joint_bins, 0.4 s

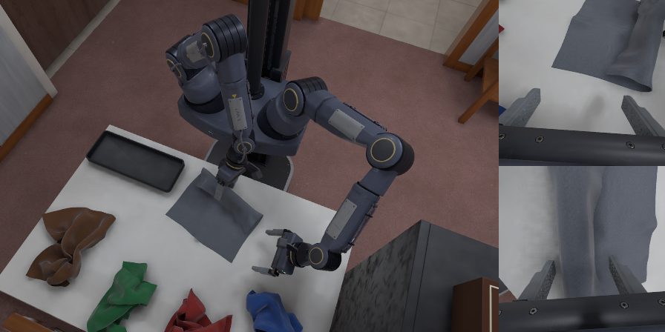R joints -64 59 -15 116 -61 25 37, 352 52 840, 41 -11 -91, 87 -24 42, 72. L joints 47 55 34 84 -5 58 -110, 500 244 856, 0 -71 -71, -100 0 0, 110. Torso joints 529. Base. Camera 798 261 1940, -45 -13 -88, -36 93 5

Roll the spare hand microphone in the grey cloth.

127 132 126 127 126 125 131 127 128 128 128 128 128 128 128 255 128 128 128 128
